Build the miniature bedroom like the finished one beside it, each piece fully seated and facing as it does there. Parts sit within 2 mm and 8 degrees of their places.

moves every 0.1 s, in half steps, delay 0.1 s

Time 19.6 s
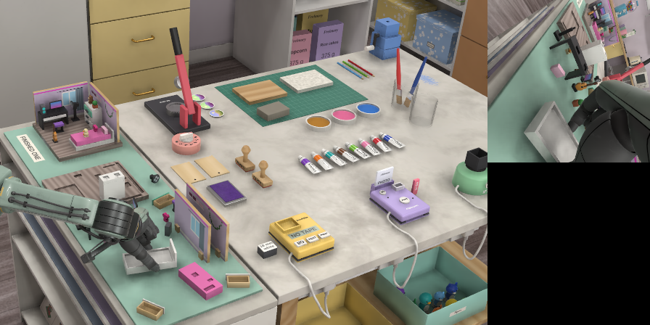C532 R461786609548586515470500595033t520520648i520591650m508553576r487550568e365720591

R489460513498510508500
R477454529497522514500
R468454542497536523500
R462462550499546524500
R461472552503552521500
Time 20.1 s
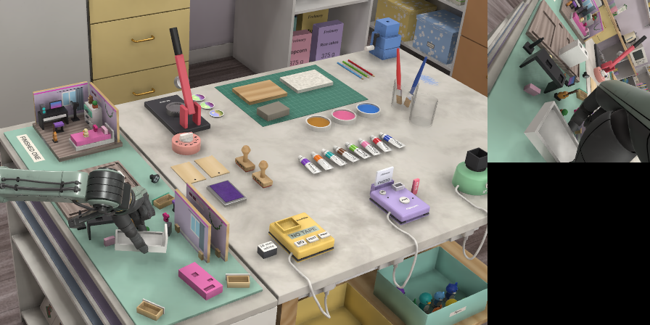C532 R454775617536593502496499600033t520520648i520591650m508554575r486552567e354723595

R459480551505552518500
R458486548504552509500
R458488548503552504500
R461490543501548498500
R466492537499540493500
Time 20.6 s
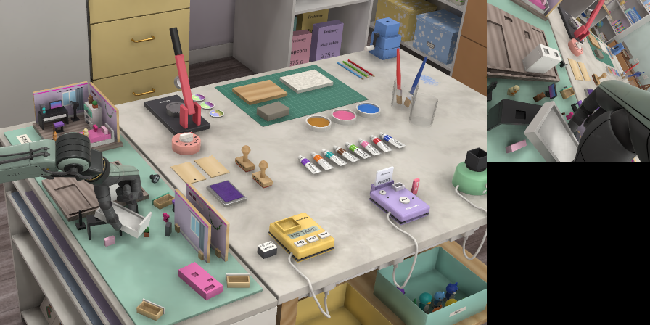C532 R443771629526596490540499591033t520520648i520591650m508554575r486552567e338724598

R470494534498534490500
R472492533496534489500
R471494532496532491500
R471494532494528490500
R472494533490526488500
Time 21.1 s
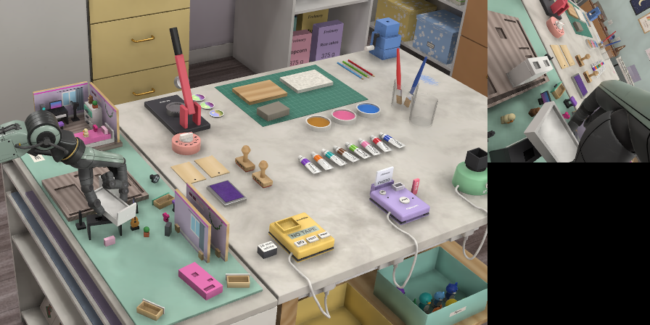C532 R435769637528593477568497573033t520520648i520591650m508554575r486552567e323723593

R472494533490526488500
R472494533490526488500
R464494540491520491500
R454494553492514494500
R449496557494510495500
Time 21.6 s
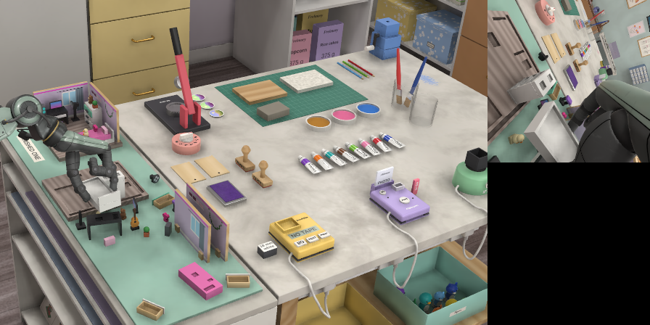C532 R426767647531587462582496557033t520520648i520591650m508554575r486552567e325723587

R443506565496506498500
R432520574
R433536572
R450556556
R467564535
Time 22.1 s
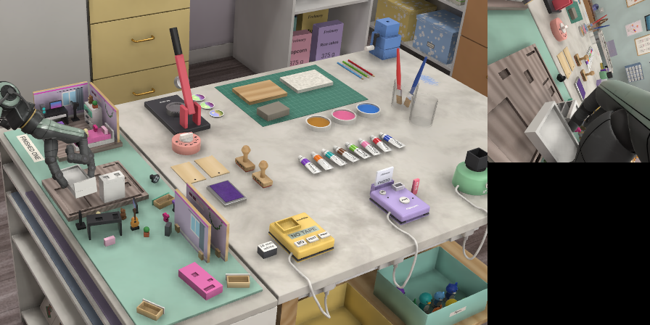C532 R408774667532585458584495554033t520520648i520591650m508554575r486552567e334724591

R485554517
R496536504
R500516500
R500504500
hold
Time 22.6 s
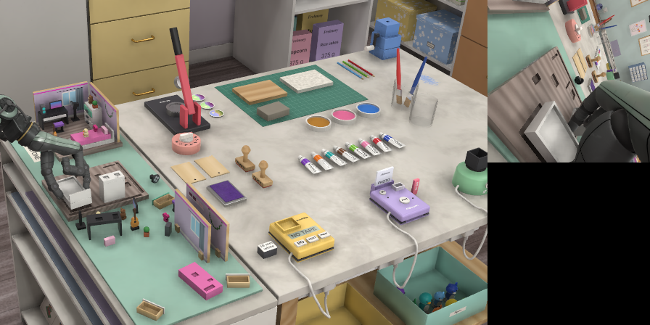C532 R406783669531586459584496554033t520520648i520591650m508554575r486552567e335724593

hold
R500504500500502500500
R500508500
R499508502
R499506502
R497502501
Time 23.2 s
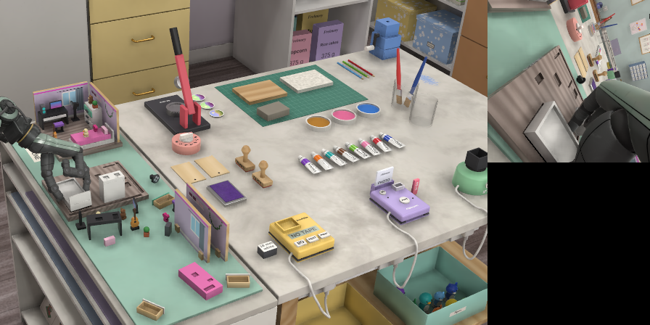C532 R406785669531586458584496553033t520520648i520591650m508554575r486552567e335724593

R496502500499500502500
R498504499500500504500
R502504501499500506500
R503504499499500506500
R503504499
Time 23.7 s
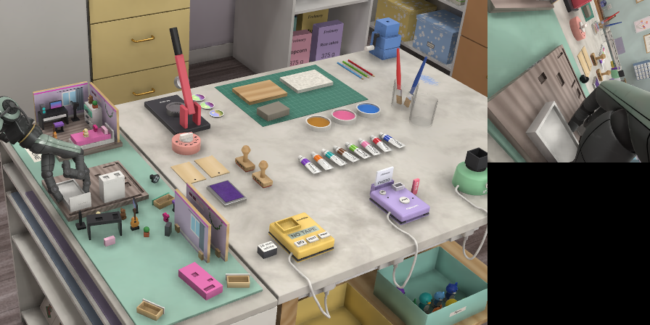C532 R406786669528586458585499553033t519521648i520591650m508554575r486552567e335724594

hold
R500500500
hold
hold
R500502500t500504500i500496500
Rt501500500i500499500
